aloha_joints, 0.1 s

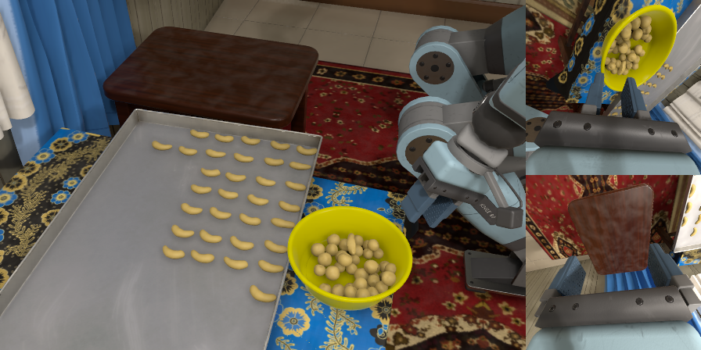R joints 77 8 -77 89 -103 101 -101, 556 60 333, 0 0 -100, 0 100 0, 94. L joints -3 107 -69 134 -11 -41 41, 222 563 121, 41 21 -89, 78 41 46, 28. Torso joints 66. Camera 282 1157 683, 22 -71 -67, -96 -29 0
[-0.053, 1.875, -1.212, 2.332, -0.185, -0.713, 0.709, 0.30, 1.348, 0.135, -1.339, 1.556, -1.799, 1.764, -1.768, 1.00, 0.066]

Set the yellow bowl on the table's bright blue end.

done
